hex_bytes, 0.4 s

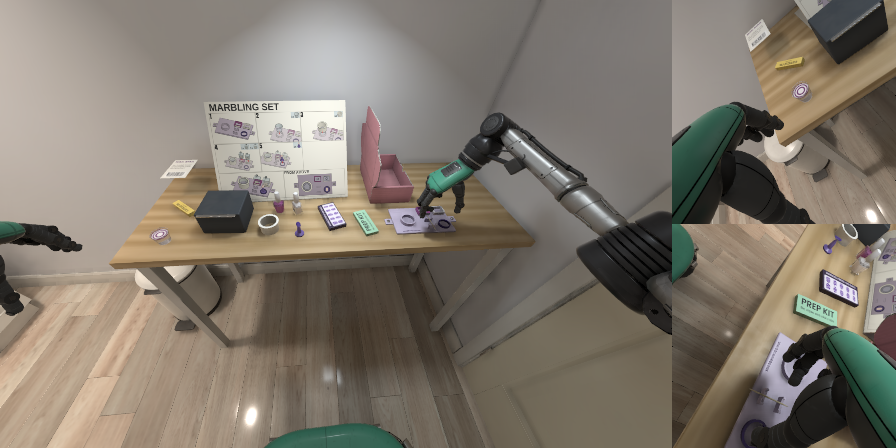R 292 399 460, 20 98 -2, -98 19 -4, 63, tips 18 2 125, 18 95 126, 4 67 118, -10 40 66, -21 39 60. L -479 331 208, 0 100 0, 10 0 -100, 96, tips 15 12 123, 21 -106 124, 4 -106 125, -13 -107 122, -28 -104 102. Base. Head -6 33. Camera 481, 1 70 71, 100 -2 0

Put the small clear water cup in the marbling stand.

8008008008008008000007EC7C57EB8068157FF8098B97F2800800800800800800800800800800800800000800800800800800800800800800800800800800800800800800800800800
